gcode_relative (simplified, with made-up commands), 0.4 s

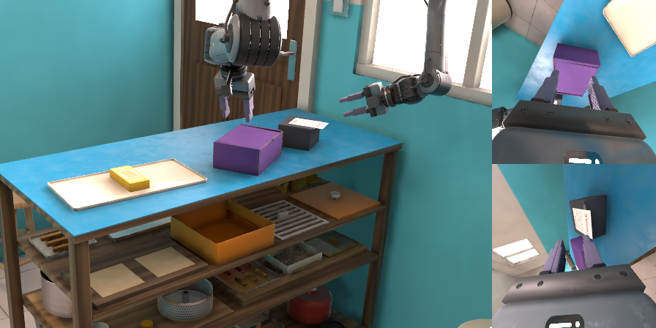R 172 -391 148, 87 31 -38, -35 -13 -93, 35. L 246 39 185, 15 -33 -93, 94 35 2, 56. Base. Camera -798 1210 622, 61 -71 -35, -75 -66 5

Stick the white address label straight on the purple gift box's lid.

T1 G91 G1 X23.0 Y6.9 Z-52.0
